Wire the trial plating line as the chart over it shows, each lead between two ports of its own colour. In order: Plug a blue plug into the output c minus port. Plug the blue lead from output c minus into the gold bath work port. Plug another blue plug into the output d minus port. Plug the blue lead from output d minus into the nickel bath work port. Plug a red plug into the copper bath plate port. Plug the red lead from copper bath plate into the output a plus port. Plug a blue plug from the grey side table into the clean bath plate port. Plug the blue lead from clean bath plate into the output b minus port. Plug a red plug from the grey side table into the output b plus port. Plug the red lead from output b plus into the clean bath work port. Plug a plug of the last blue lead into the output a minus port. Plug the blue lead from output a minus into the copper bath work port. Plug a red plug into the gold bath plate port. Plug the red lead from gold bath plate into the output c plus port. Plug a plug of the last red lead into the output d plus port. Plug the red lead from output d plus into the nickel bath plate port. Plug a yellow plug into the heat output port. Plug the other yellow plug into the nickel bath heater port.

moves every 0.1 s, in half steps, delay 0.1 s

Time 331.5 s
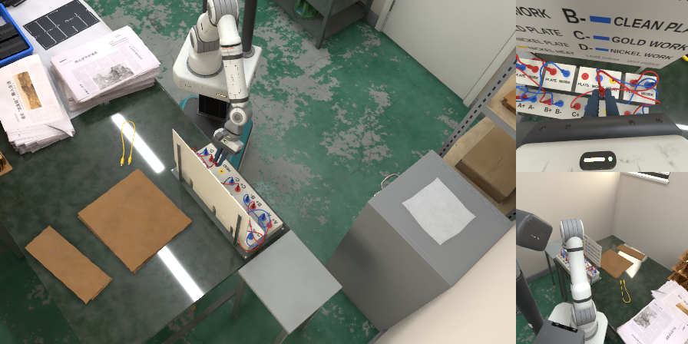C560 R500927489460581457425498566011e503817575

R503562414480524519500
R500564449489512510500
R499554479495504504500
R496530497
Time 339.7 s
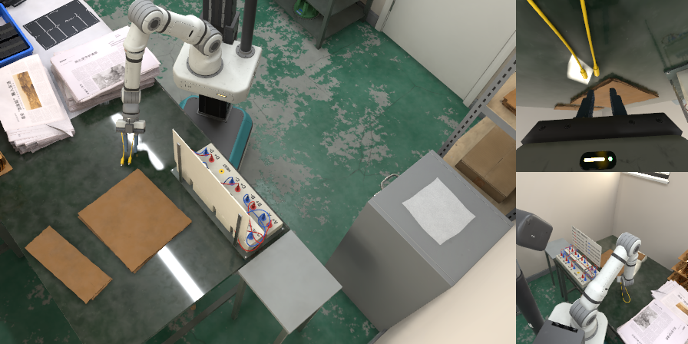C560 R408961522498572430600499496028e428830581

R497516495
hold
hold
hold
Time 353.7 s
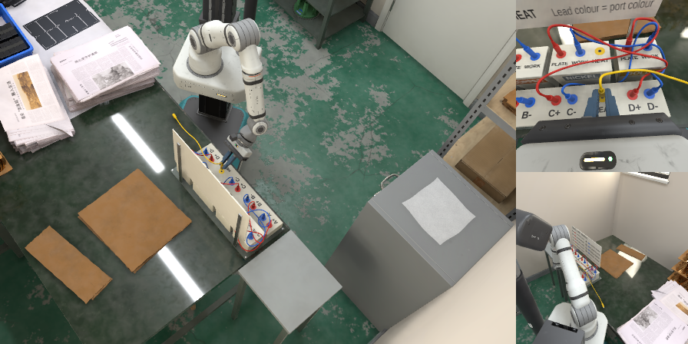C560 R506952508445571455436499577011e517827570

hold
hold
hold
hold
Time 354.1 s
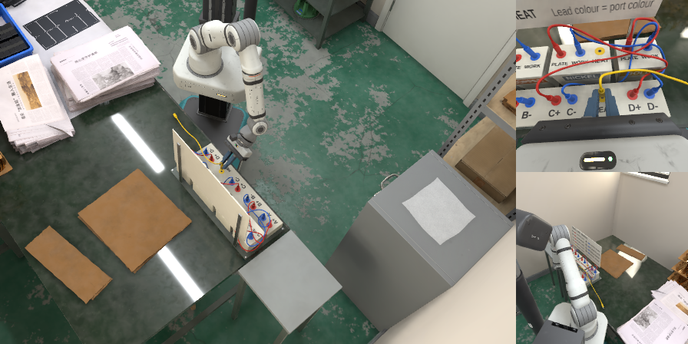C560 R506952508445571455436499577011e517827570

hold
hold
hold
hold
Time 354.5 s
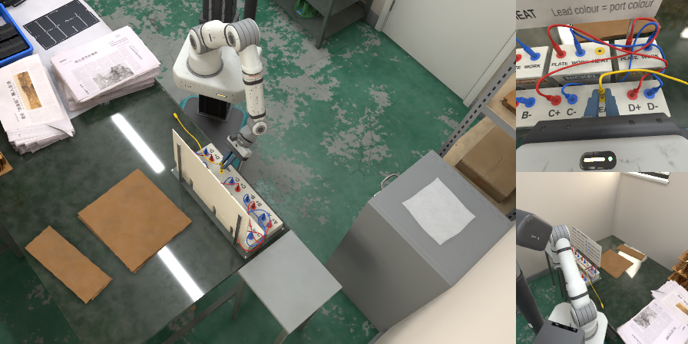C560 R506952508445571455436499577011e517827570

hold
hold
hold
hold
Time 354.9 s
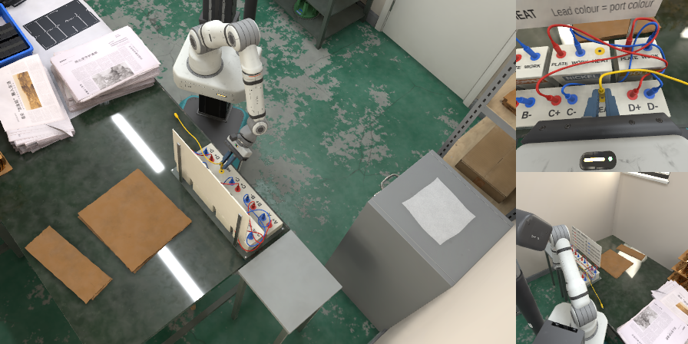C560 R506952508445571455436499577011e517827570

hold
hold
hold
hold
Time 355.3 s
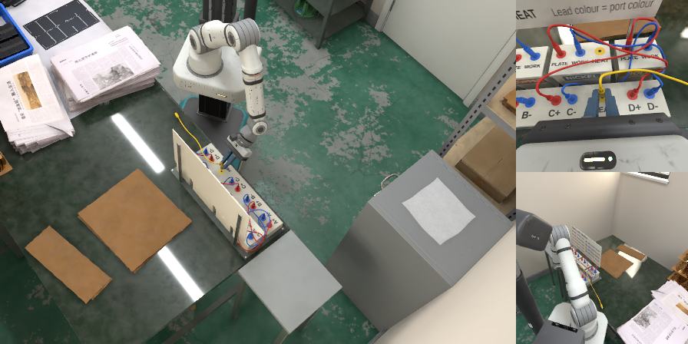C560 R506952508445571455436499577011e517827570

hold
hold
hold
hold
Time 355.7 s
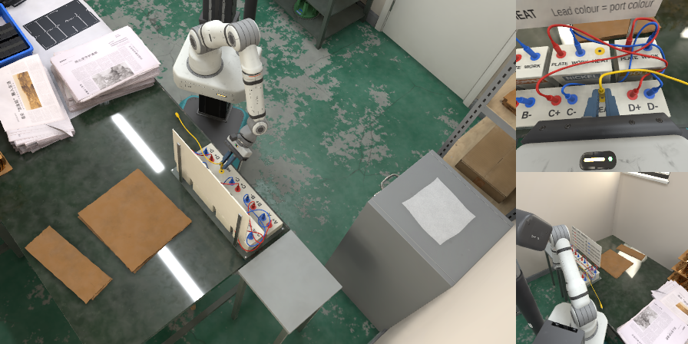C560 R506952508445571455436499577011e517827570

hold
hold
hold
hold
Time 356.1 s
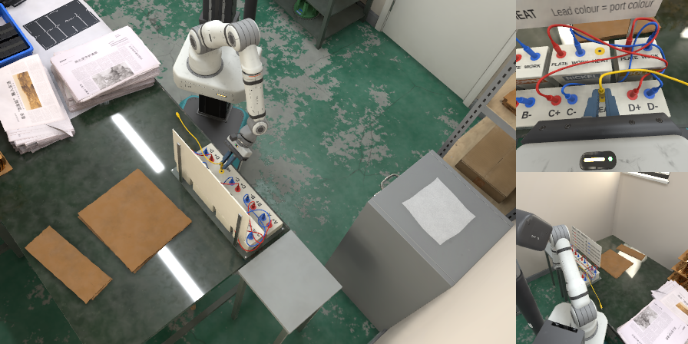C560 R506952508445571455436499577011e517827570

hold
hold
hold
hold
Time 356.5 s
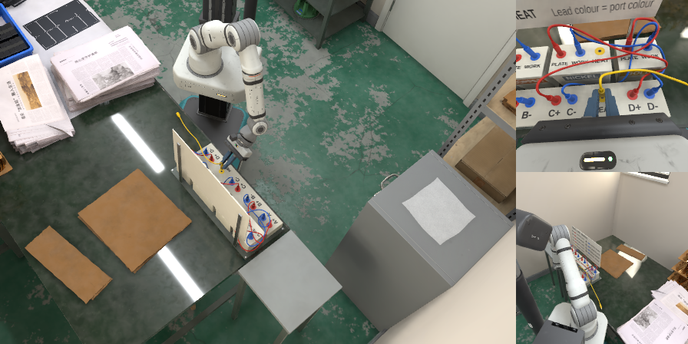C560 R506952508445571455436499577011e517827570

hold
hold
hold
hold
